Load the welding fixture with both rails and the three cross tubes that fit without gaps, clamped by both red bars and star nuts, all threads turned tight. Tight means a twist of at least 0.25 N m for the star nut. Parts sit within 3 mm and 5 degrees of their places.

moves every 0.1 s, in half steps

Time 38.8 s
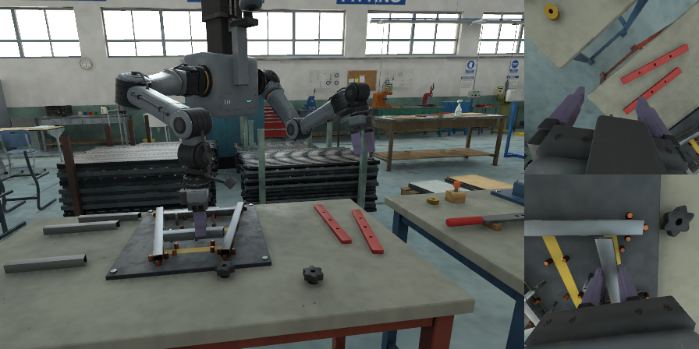C514 R460588442500600501513501401024e408493485 L595550522513597479432493427094e544536602

hold
R499504497
R499512497497500501500
R498514499
R498514499500500500500
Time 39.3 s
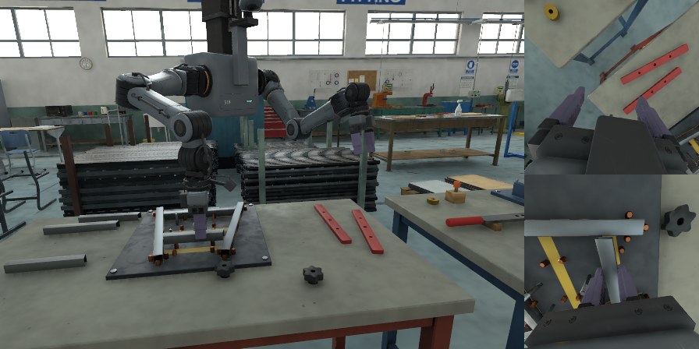C514 R460590442500600499513500401024e408493486 L595550522513597479432493427094e544536602

R500510496
R501504494
R501502494
R499504495
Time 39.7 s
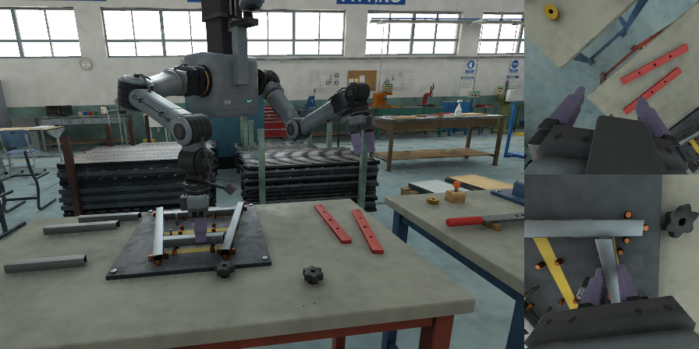C514 R460592441500600500513500401024e409494485 L595550522513597479432493427094e544536602

R500504496
R501506498
R501510498
R500514500
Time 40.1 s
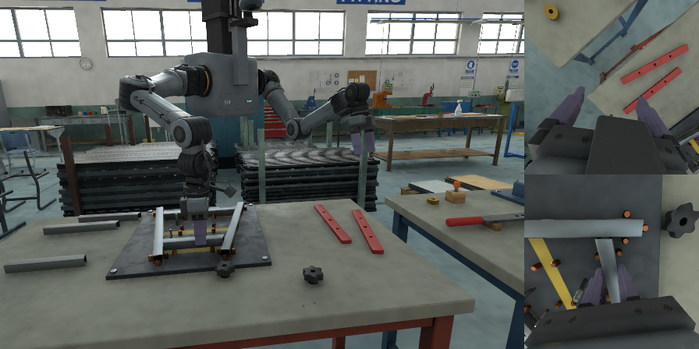C514 R460594440500600500513500401024e410495485 L595550522513597479432493427094e544536602

R500512500
R500510500
R500508500
hold
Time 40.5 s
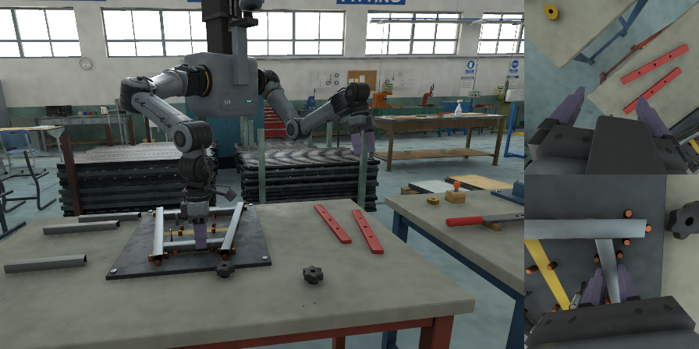C514 R460596440500600500513500401024e411496485 L595550522513597479432493427094e544536602

R500504500
hold
hold
R500504500500500500516
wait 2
R500504500
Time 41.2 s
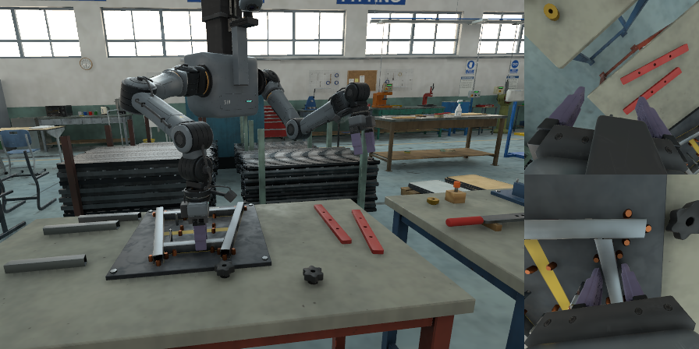C514 R460597440500600500513500401041e411496485 L595550522513597479432493427094e544536602

hold
hold
R500486500
R500464500
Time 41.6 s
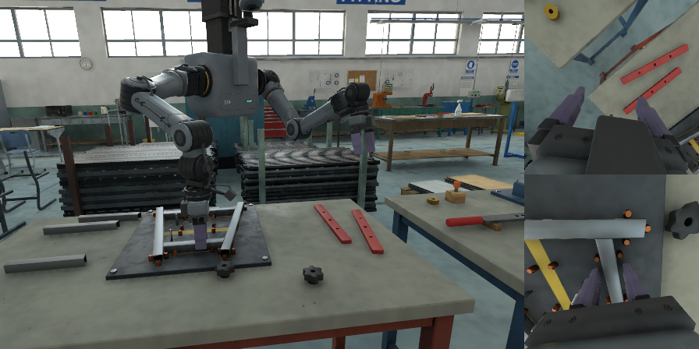C514 R460594440500600500513500401040e411496485 L595550522513597479432493427094e544536602

R491440507
R474422520
R448432541
R419468566
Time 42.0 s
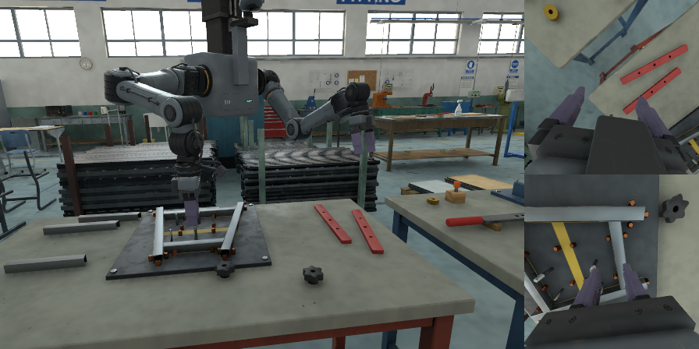C514 R452580447500600499513499401040e399489488 L595550522512597479432493427094e544536602

R400494582
R395502587502502501500
R399502584
R399506584
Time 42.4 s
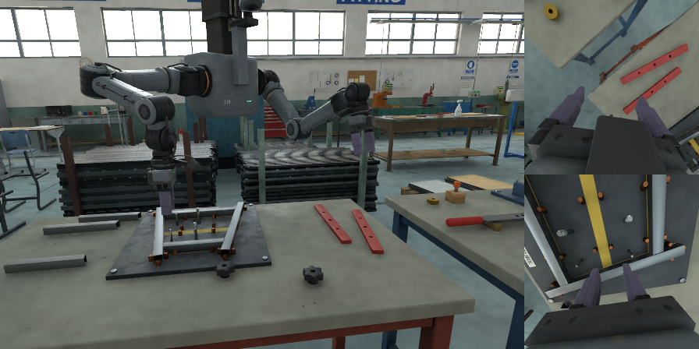C514 R429580466500600499512499401040e375484500 L595550522512597479432493427094e544536602

R399510584500502500503e412470578
R399514584e422472584
R400522582503500499505e429470588
R400528582503500499500e441470588
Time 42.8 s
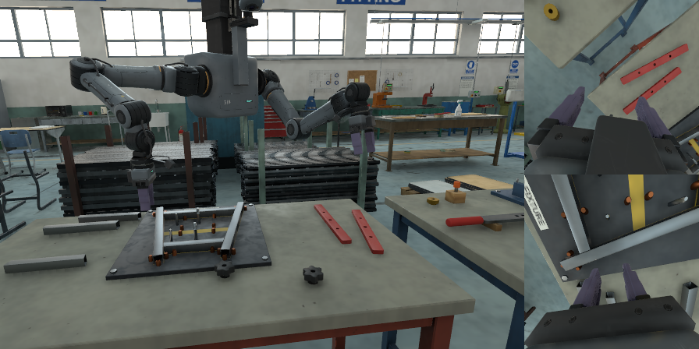C514 R406584484500600500512500401045e357477519 L595550522512597479432493427094e544536602

R404530580500502500508
R407530578
R422526565e471472569
R443518545e482486550
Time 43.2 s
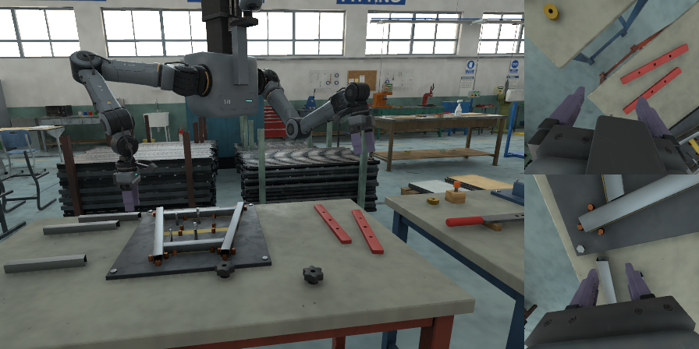C514 R388590500500600499511499401048e348471536 L595550522512597479432493427094e544536603

R468510527
R487504511
R497500501
hold
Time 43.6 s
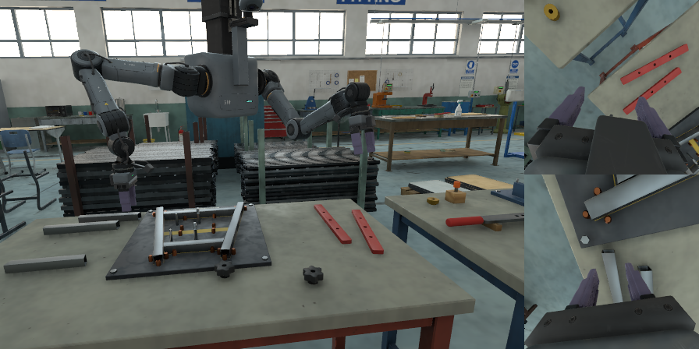C514 R385591502500600499511499401048e347469540 L595550522513597479432493427094e544536602

hold
R500520500
R500540500
R502546501
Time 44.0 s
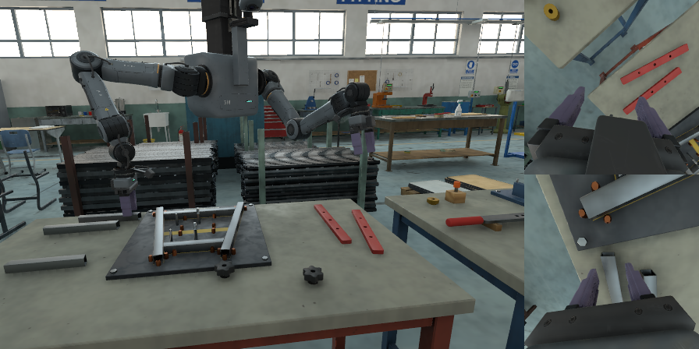C514 R385597502500600500511500401048e348471537 L595550522513597479432493427094e544536602

R500540500500500500460
R500524500500500500460e503514488
R500506500500500500460
R500500500
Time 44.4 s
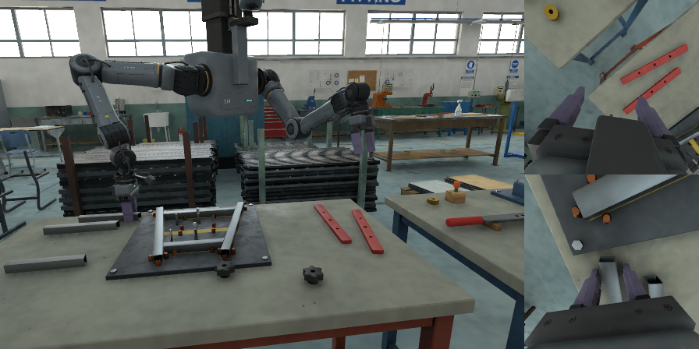C514 R385601502500600500511500401033e349474534 L595550522513597479432493427094e544535603

R500500500500500500460
R500500500
R500496500
R500478500
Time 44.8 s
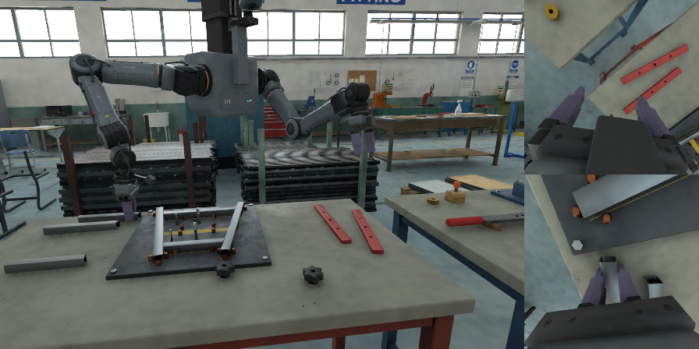C514 R385600502500600500511500401024e349474534 L595550522513597479432493427094e544535603

R500454500
R503426499e488474544
R515406495e492470542
R547418484e503486502
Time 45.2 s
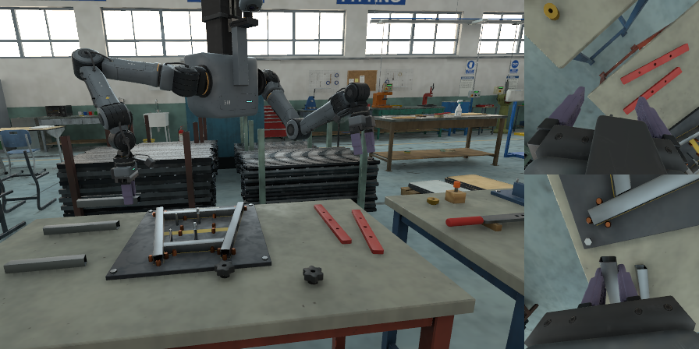C514 R387583502500600499511499401024e347468542 L595550522512597479432493427094e544536602

R583446470e517510452
R610474460e530532413
R618492458500498500500e542542397
R618498458
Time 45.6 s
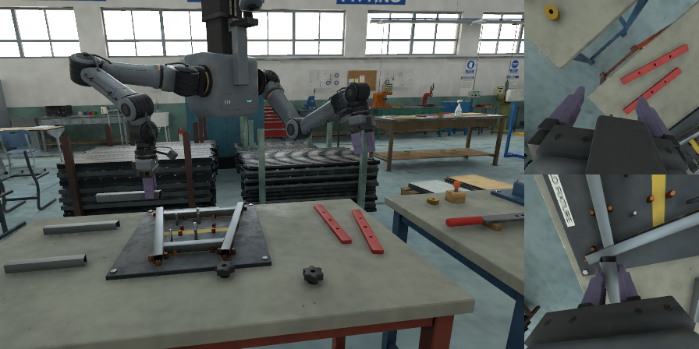C514 R408578494500600500511500401024e353473526 L595550522513597479432493427094e544536602

R618500458
R620500459
R620500459499498502500
R620498459
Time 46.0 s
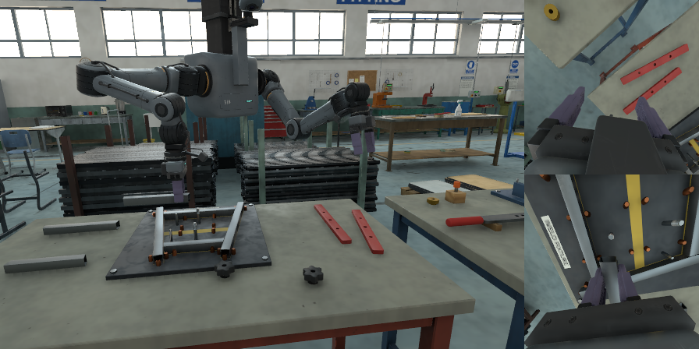C514 R438579484500600500512500401024e370482504 L595550522513597479432493427094e544536602

R618498458500498500500
R617500460
R612504460e606524447
R588522469
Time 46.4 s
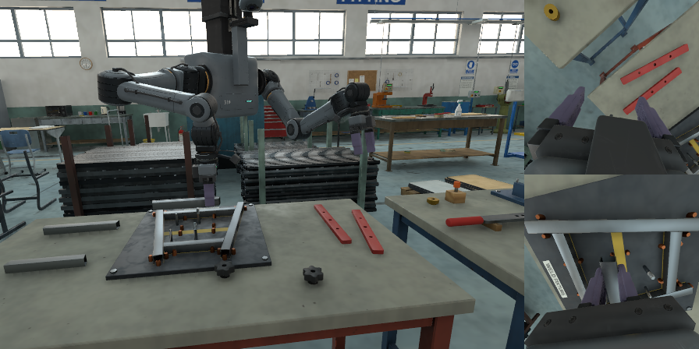C514 R464580475500600500513500401024e393490490 L595550522513597479432493427094e544536602

R557540478
R524550491
R505542499
R497524501
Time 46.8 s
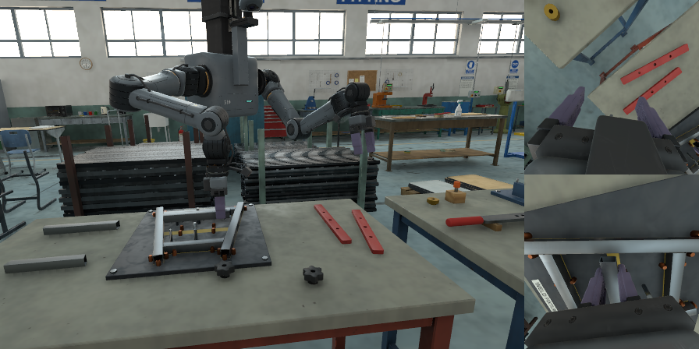C514 R469589474500600500513500401024e402494487 L595550522513597479432493427094e544536602

hold
hold
hold
R498506499499498502500
R497512498
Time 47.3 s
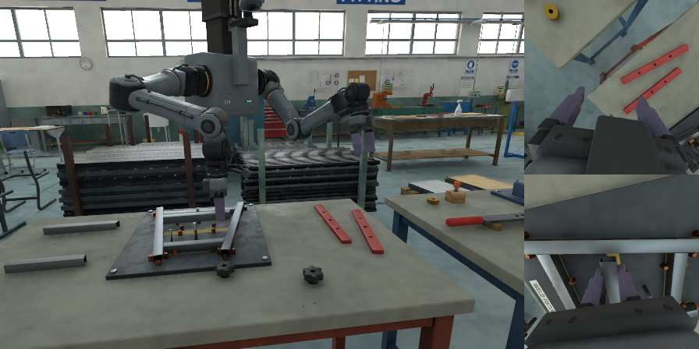C514 R469590473500600500513500401024e402495487 L595550522513597479432493427094e544536602

R498514499
R498512499
R499508497
R501504494
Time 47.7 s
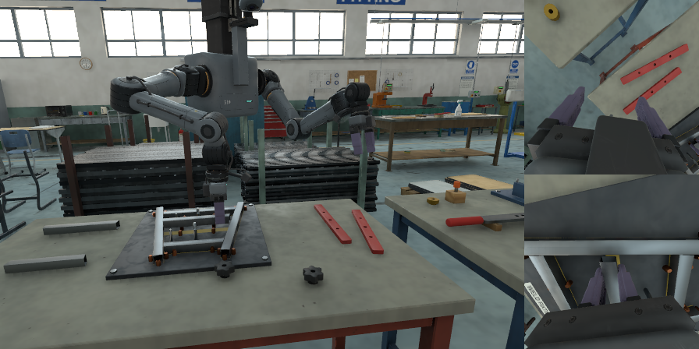C514 R468593473500600500514500401024e403496487 L595550522513597479432493427094e544536602

R501504494
R501504494
R500504496
R499506497
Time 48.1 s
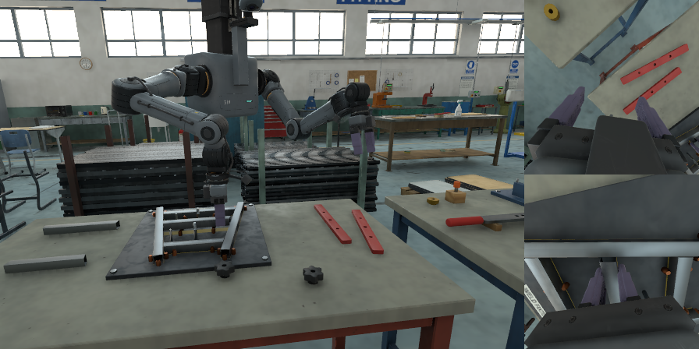C514 R469594472500600500514500401024e404496487 L595550522513597479432493427094e544536602

R498510499
R498512499
R500512500
R500510500
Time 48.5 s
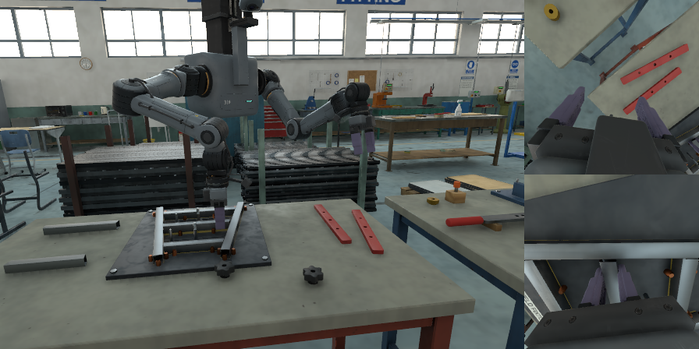C514 R469597472500600500513500401024e404497487 L595550522513597479432493427094e544536602

R500508500
hold
hold
R498500499
hold
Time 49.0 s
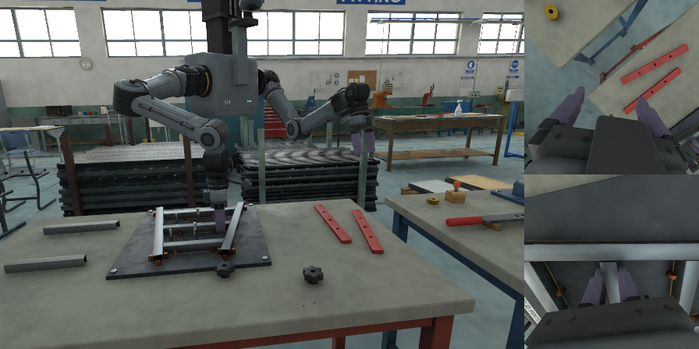C514 R469598472500600500514500401024e405498487 L595550522513597479432493427094e544536602

hold
hold
hold
R500502500500500500516
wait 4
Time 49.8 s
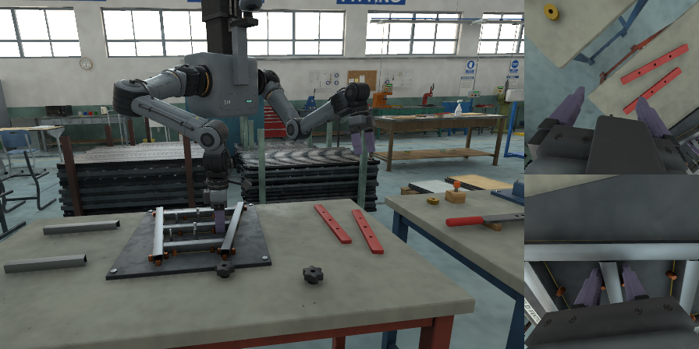C514 R469598472500600500513500401040e405498487 L595550522513597479432493427094e544536602

hold
R500488500
R500468500
R504442500500506500500
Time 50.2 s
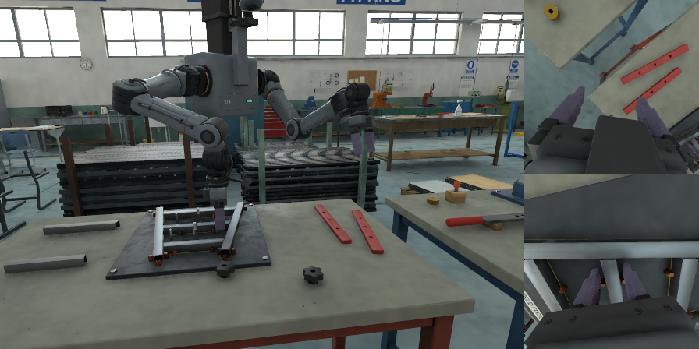C514 R468595472500600500513500401040e404497487 L595550522513597479432493427094e544536602

R511418504500514500500
R529424510500538500504e514468492
R552456519502572501500e544466484
R568482526502594501507e564470482
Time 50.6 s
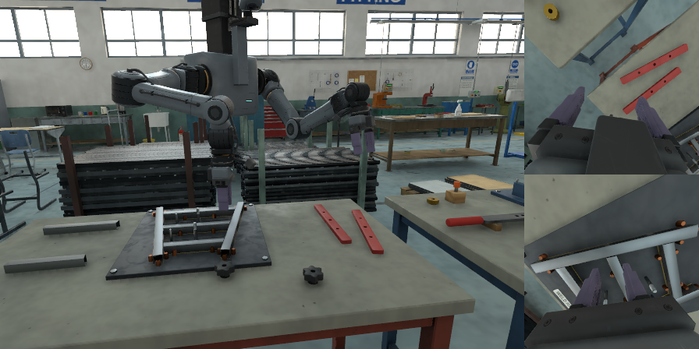C514 R475581474500600500482500402043e407490485 L595550522512597479432493427094e544536602

R573496529500602500500e572474485
R571500528500604500503e572482489
R570500527500602500500e574488493
R569500529500600500503e569494497
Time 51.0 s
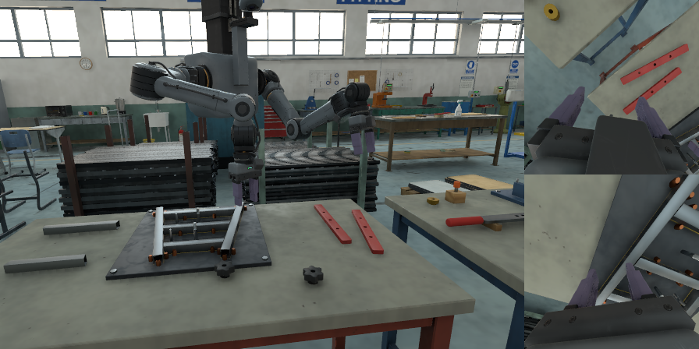C514 R491580481500600500418500443050e423486483 L595550522513597479432493427094e544536602

R569500529500598500500e573492499
R557502525500584500500e559494502
R542498516498562499500e540500503
R523500509500536500500
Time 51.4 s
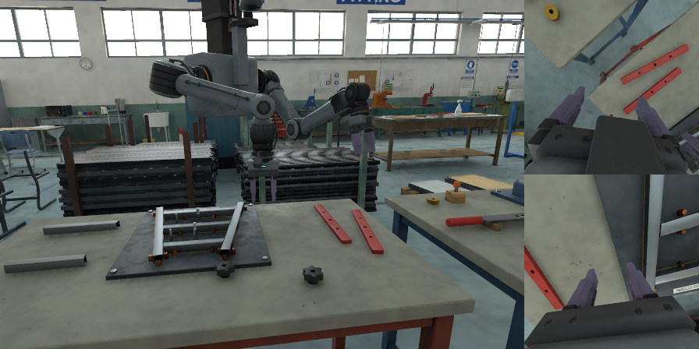C514 R504580486500600500400500502053e436485483 L595550522513597479432493427094e544536602

R510500503500514500500
R502500501
hold
hold
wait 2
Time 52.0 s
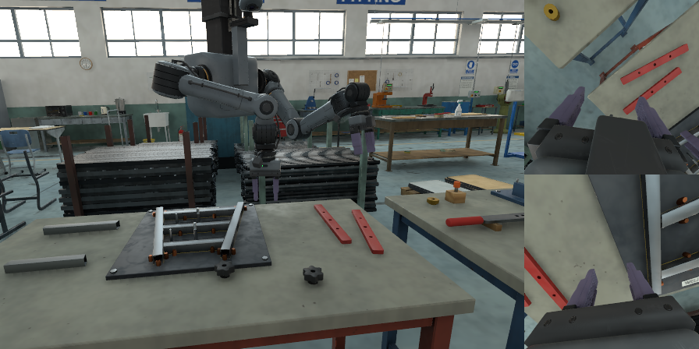C514 R505580486500600500400500508053e437485483 L595550522513597479432493427094e544536602

B505503501
B514508501
B524515500
B532521500
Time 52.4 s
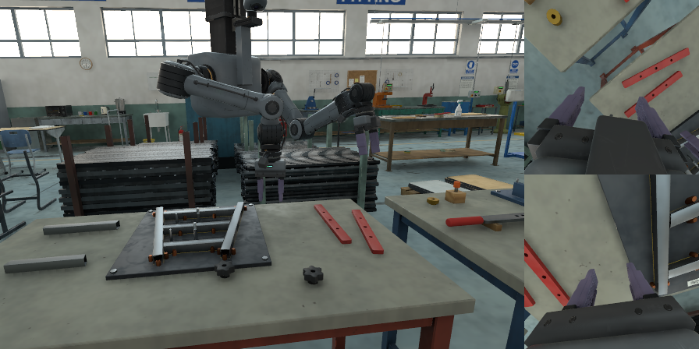C514 R511580485500600500400500508053e443485482 L601551521512597479432493427094e551536601

B540525500
B546529500
B551532500
B554533500
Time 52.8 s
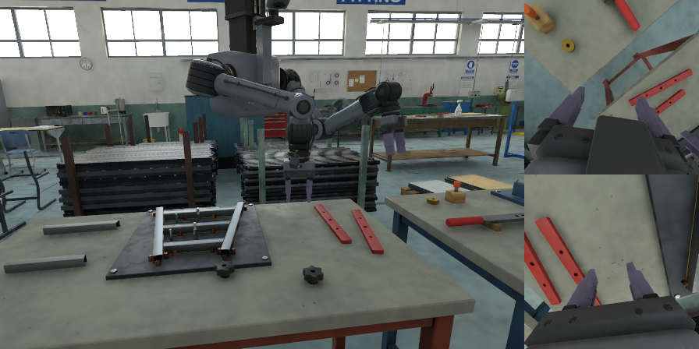C514 R534580481500600500400500508053e467485478 L625550517513597479432493427094e574536597

B554534500
B553534500
B551532500
B547529500
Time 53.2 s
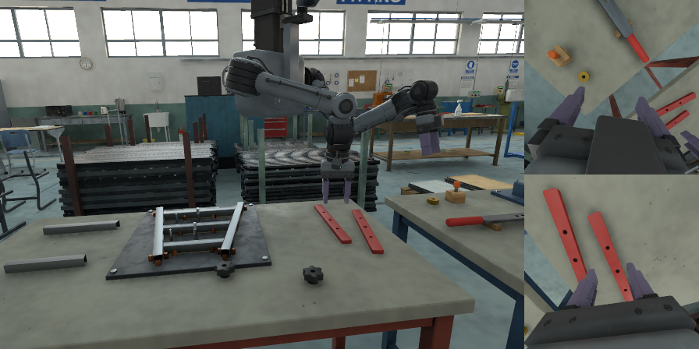C514 R559580476500600500400500508053e494485473 L650550512513597479432493427094e602536592

B541526500
B534521500
B525516500
B516510500
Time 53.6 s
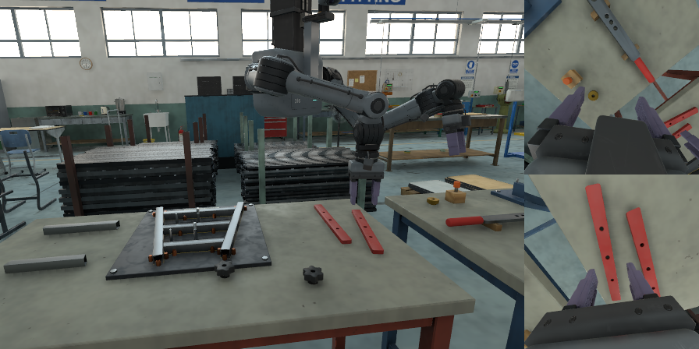C514 R581580472500600500400500508053e513485469 L672550508513597479432493427094e620536589

B507504500
hold
hold
hold
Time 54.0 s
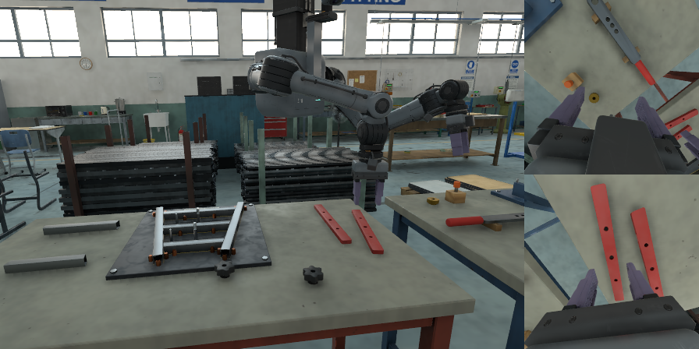C514 R582580472500600500400500508053e515485469 L673550508512597479432493427094e622536588

hold
hold
hold
R500522500
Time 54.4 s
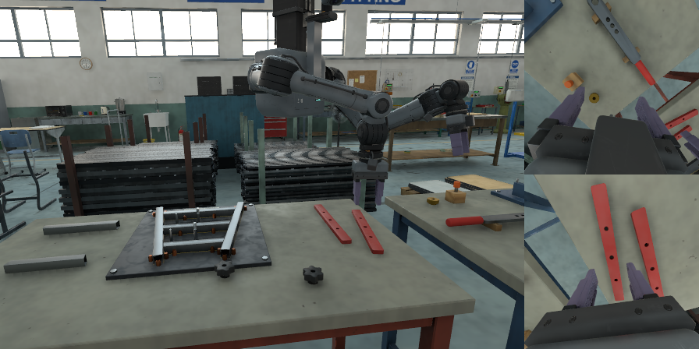C514 R582580472500600500400500508053e515485469 L673550508513597479432493427094e622536588

R500544500
R497552501
R499546502
R499528502
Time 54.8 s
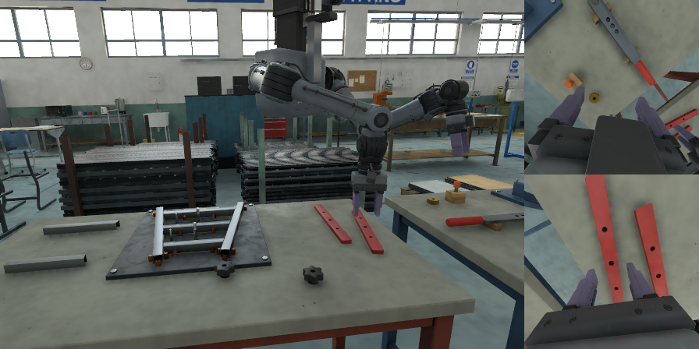C514 R582590472500600500400500508053e516490470 L673550508513597479432493427094e622536588

R498508499500502500500
hold
hold
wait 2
R500500500
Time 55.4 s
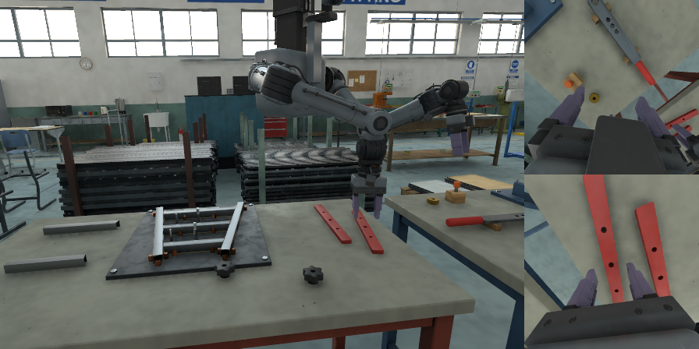C514 R582591472500600500400500509053e516491470 L673550508513597479432493427094e622536588

R499500502
hold
hold
hold
R500520500
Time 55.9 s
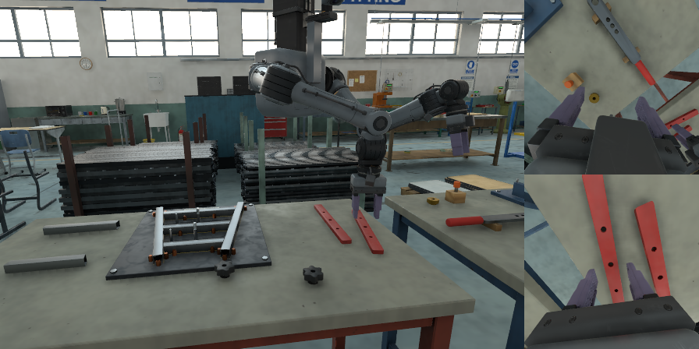C514 R582591472500600500400500509053e516491470 L673550508513597479432493427094e622536588

R500540500
R502546501
R503542499500500500460
R501524498499500497460
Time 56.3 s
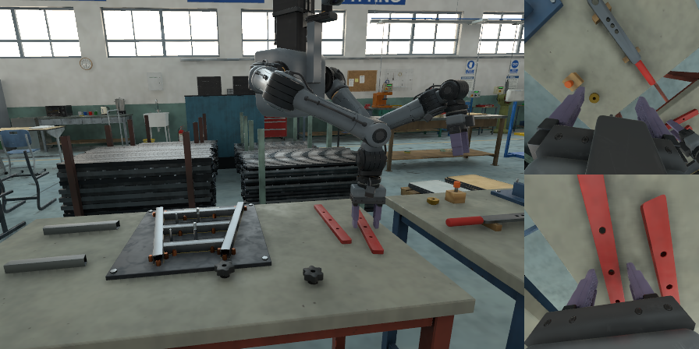C514 R582601472499600500400499509053e519496471 L673550508513597479432493427094e622536588

R498506499499500497460
R498500499500500500500
hold
R502500501500500500460
